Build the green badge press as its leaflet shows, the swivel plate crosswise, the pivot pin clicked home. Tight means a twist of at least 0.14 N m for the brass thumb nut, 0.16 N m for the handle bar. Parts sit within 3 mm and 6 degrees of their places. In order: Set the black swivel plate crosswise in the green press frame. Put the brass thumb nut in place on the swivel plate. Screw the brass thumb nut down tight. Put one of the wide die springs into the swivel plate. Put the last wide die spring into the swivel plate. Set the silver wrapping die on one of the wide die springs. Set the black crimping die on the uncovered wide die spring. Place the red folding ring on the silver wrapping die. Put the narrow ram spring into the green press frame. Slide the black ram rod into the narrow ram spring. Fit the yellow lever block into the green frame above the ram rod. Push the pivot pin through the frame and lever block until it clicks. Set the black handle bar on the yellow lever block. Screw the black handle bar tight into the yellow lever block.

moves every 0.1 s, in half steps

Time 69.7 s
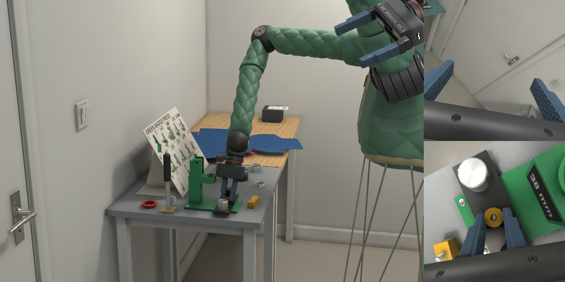C516 R508706753480589459411500545025e554570860 L562538535409540496478459589110e570454636

R504494498500542500500e539586542
R504494498500562500500
R502494498498576498500e546616533
R502494498496590498500e533612510
R500494498496602500500e515606489
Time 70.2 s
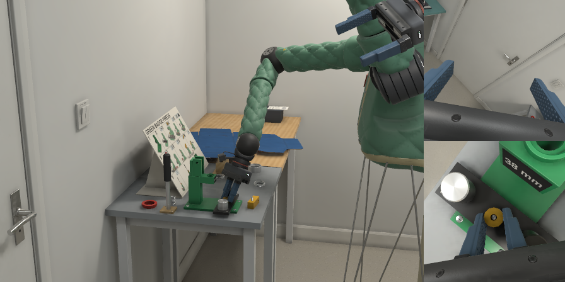C516 R508706753461589478448499585025e565596870 L562538535409540496478459589110e570454636

R500494498496604500500e500596472
R500494498496606500500e487588457
R500496500496604500500
R500496500496604502500e478576441
R500496502496606504500
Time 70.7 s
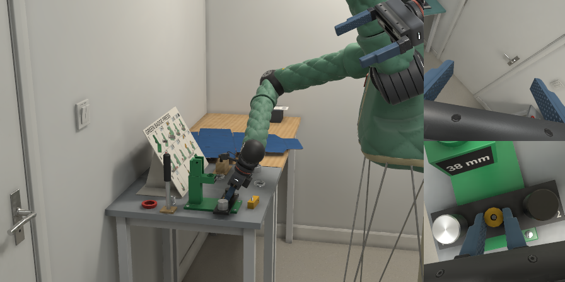C516 R508706753459589518537498593025e562618859 L562538535409540496478459589110e570454636

R500496502496608504500e482570437
R502496502498608502500
R502496502500588502500
R504498502500544502500
R502498502500514502500
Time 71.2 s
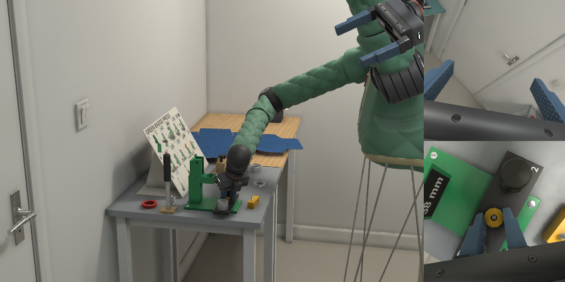C516 R508706753481589541591500542025e560633847 L562538535409540496478459589110e570453637

hold
hold
R504498502500530500500
R504498502500556500500
R504498502500546500500
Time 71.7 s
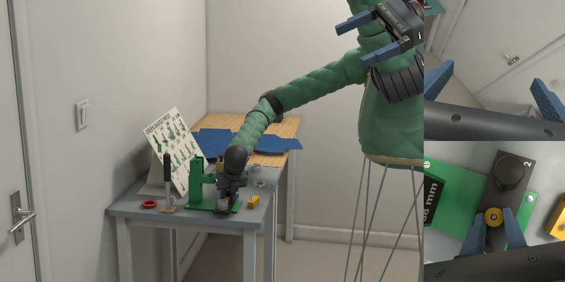C516 R508706753489589544597500525026e560636844 L562538535409540496478459589110e570454636

hold
hold
hold
R502498502500502500513
hold
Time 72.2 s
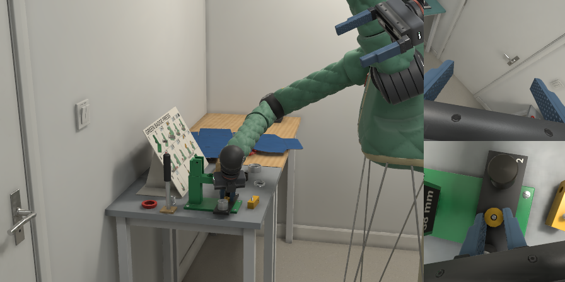C516 R508706753493589545599500517025e561638843 L562538535409540496478459589110e570454637

hold
hold
R502494500
R504480496
R506462494e488484497
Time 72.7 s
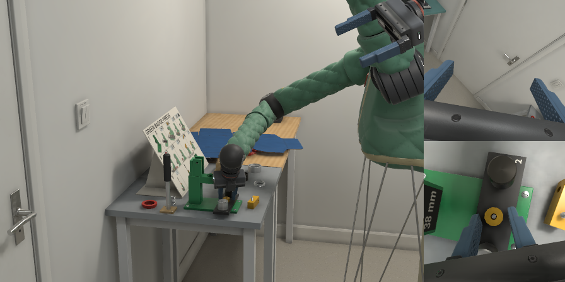C516 R508703753493589545599500517038e561638843 L562538535409540496478459589110e570454637

R508450496498498500500e486474503
R510450505498492500529e485458515
R522462529498482498500e500454538
R531474552498470496500
R543478575496460496500
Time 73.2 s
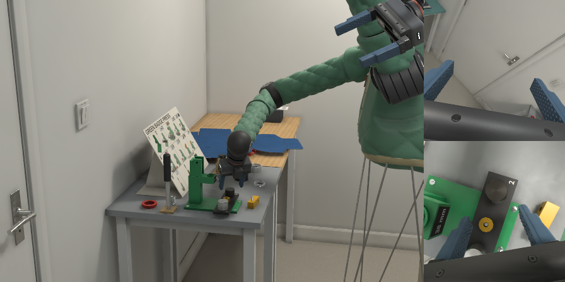C516 R513694759487590542595499533067e561628852 L562538535409540496478459589110e570454637

R551478585494454496500
R556480591494450494500
R558486593496448494500e587438605
R556492593496448494500e597438600
R556500593496448494500e610444597
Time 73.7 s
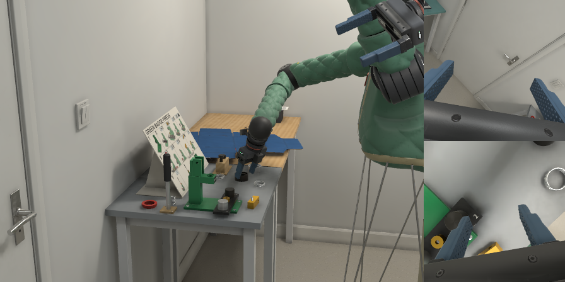C516 R527691782475593528571498571067e583613878 L562538535409540496478459589110e570453636

R556508591494448494500e620450589
R558516591494448494500e627452582
R556520589494450494500e627454570
R551522583496454496500e618456557
R542530567496462496500
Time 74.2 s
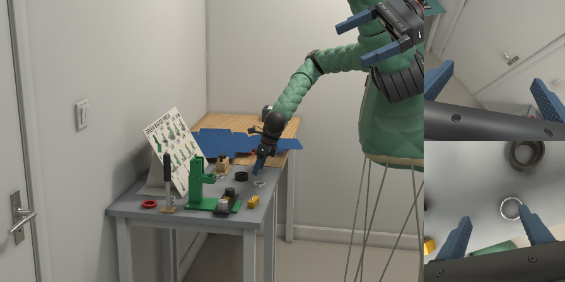C516 R540695803470595513537499593067e615601898 L562538535409540496478459589110e570454636

R529536546496472496500
R514542527498484498500
R503540512
R498526502500498500500
hold
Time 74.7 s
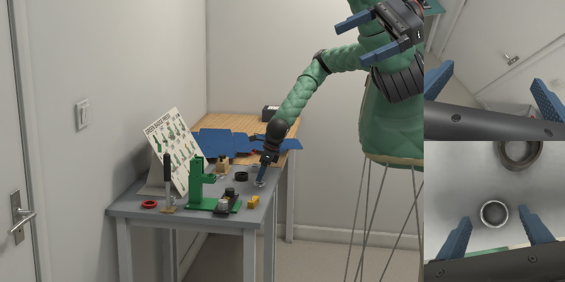C516 R543705810470595507523500597067e624601901 L561538536409540496478459589110e569454636

hold
hold
hold
hold
R500496496
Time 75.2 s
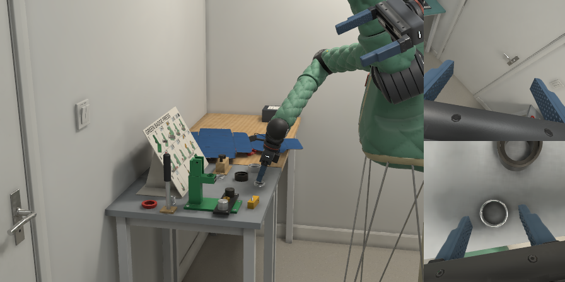C516 R543705810470595507523500597067e624601901 L562538535409540496478459589110e570454636

hold
hold
hold
hold
R502510498
R502524498
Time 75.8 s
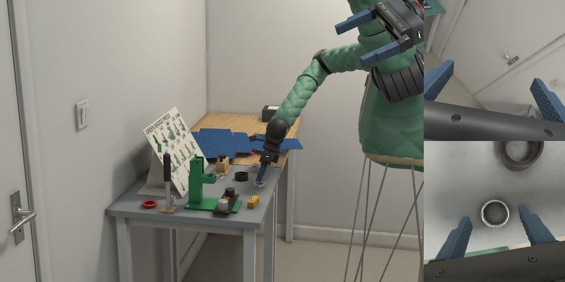C516 R543706810470595507523500597067e624601901 L562538535409540496478459589110e570454636

R502530498e484512493
R498526500
R498514500
hold
hold
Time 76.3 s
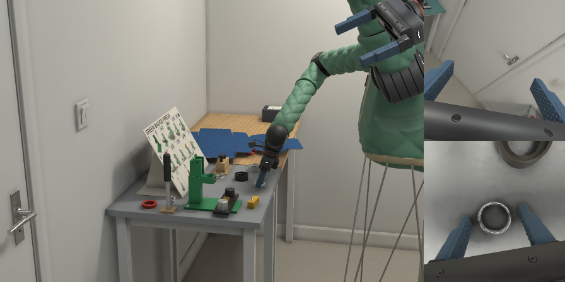C516 R543711810470595507523500597067e622603900 L562538536409540496478459589110e569454636

R504496498502500502460
R502498498502500502460
R502498500500500500460
R502498500500500500460
R502498500500500500490
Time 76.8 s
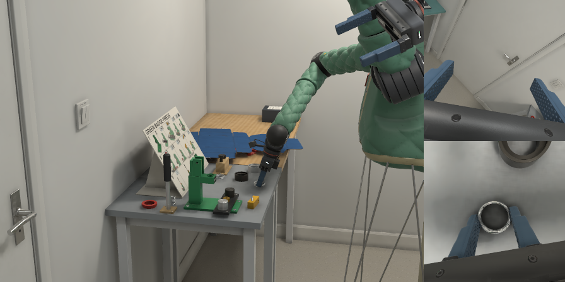C516 R543711810470595507523500597044e622604900 L562538535409540496478459589110e569454636

R502498498500500500490
R502498498500500500490
hold
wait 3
R500478500
R500460496
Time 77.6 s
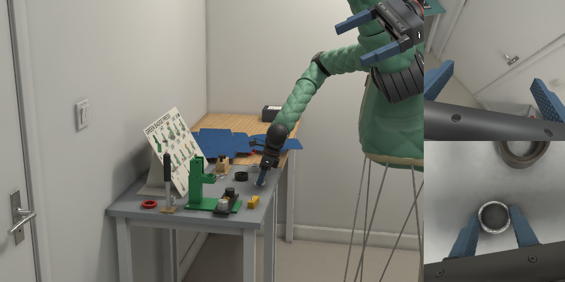C516 R543710810470595507523500597044e622603900 L562538536409540496478459589110e570454636

R493448486
R486452471500498500500e470488494
R472460446500494500500e439500480
R461468420500492500500e412510468
R452472407500490500500e397514458
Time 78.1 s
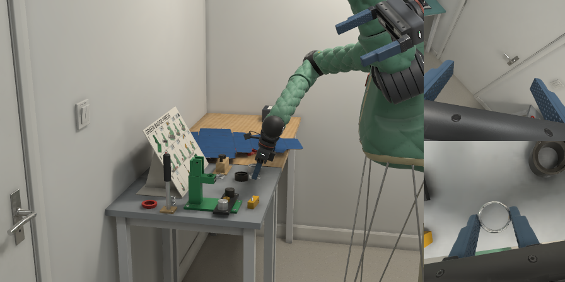C516 R536699797469595506519500598044e613602897 L562538536409540496478459589110e569454636

R448470401500490500500e393516451
R447472397500490500500e392516447
R449474399500490500500e396514442
R449480397500488500500e394514433
R452484401500488500500e403514432
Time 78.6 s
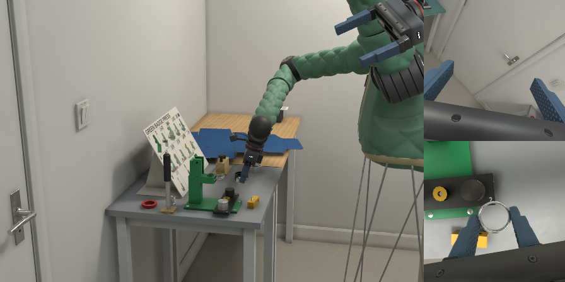C516 R522694771470595503510500600044e586605883 L562538535409540496478459589110e570454636

R447488399500490502500e405516426
R447490397500490502500e407516420
R447494399500490502500e415518419
R452496405498490500500e423512419
R461502418498490500500
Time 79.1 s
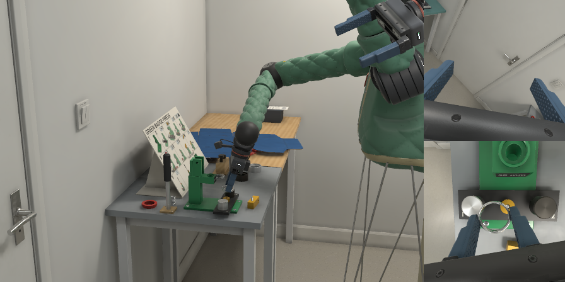C516 R508693745469595500501500600044e563609863 L561538535409540496478459589110e570454636

R470506440
R484518465500496502500
R493524484
R500520496
R502506500498500500500
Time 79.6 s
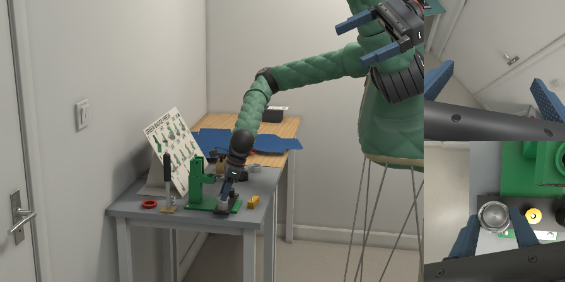C516 R504697738469595500498500600044e557613855 L562538535409540496478459589110e570453637

hold
hold
R502498502
hold
R502498504
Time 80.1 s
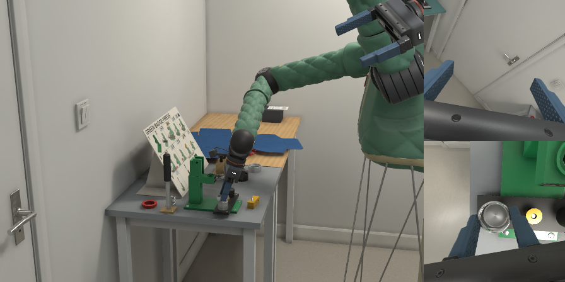C516 R504697738469595499498500600044e557613855 L562538535409540496478459589110e570454636

R502498506
hold
hold
hold
R504498500
R504502498502500500500
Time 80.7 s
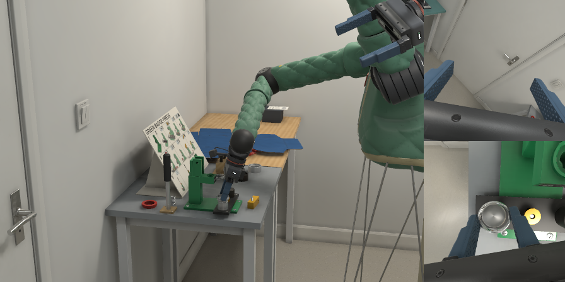C516 R504698739469595499498500600044e557613856 L562538535409540496478459589110e570454636

R504510500
R502518500
R502524502e498508494
R502526502
R500524502
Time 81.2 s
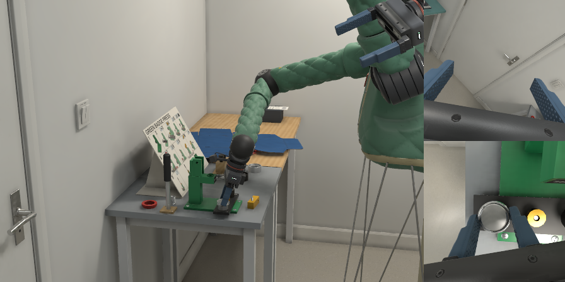C516 R504702739469595500498499600044e557615854 L562538535409540496478459589110e570454636

R502522500
R502512500
hold
hold
R504498502500500500514
hold
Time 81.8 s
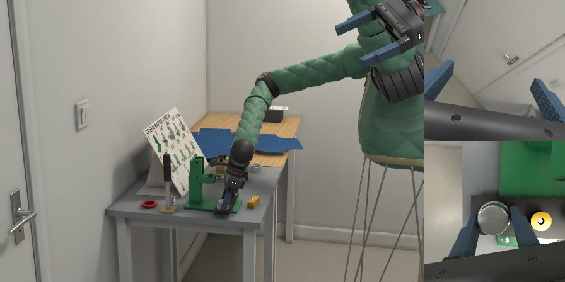C516 R504706739469595500498499600044e557617854 L562538535409540496478459589110e570454636

hold
hold
R502494502
R504476502
R508458501
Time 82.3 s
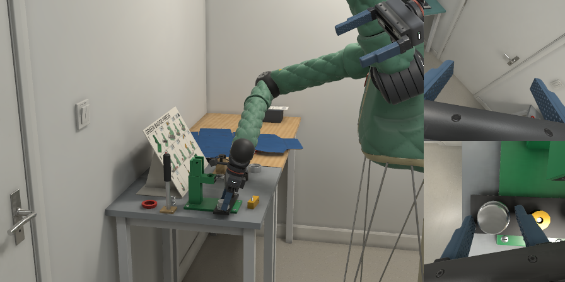C516 R504705739469595500498499600058e557617854 L562538535409540496478459589110e570454636

R513450509500502502500
R514452525500506502509e507474522
R517462553500512500500e525474541
R521474579500518500500e544482555
R525480603500524502500e560484568
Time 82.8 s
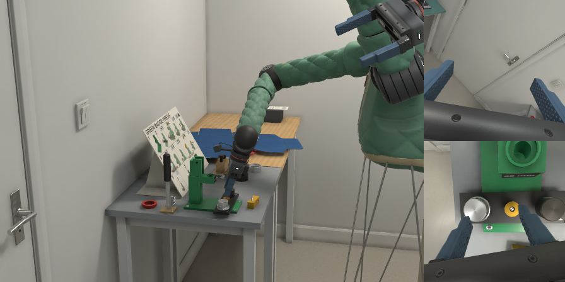C516 R508695748468595503506499600067e563611863 L562538535409540496478459589110e570453637

R527480612500526502500e569482572
R526482621500528502500e577480573
R522484619500530500500e576480567
R514488619500530500500e576480561
R505494618502530502500e572482554
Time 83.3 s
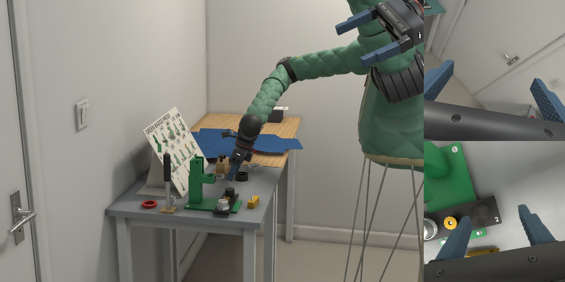C516 R514691775469595509528500596067e584605882 L562538535409540496478459589110e570454636

R496500619502528502500e567484546
R488506621500528502500e565486540
R479510618500528502500e552486531
R473514618502530502500
R469516614502530502500
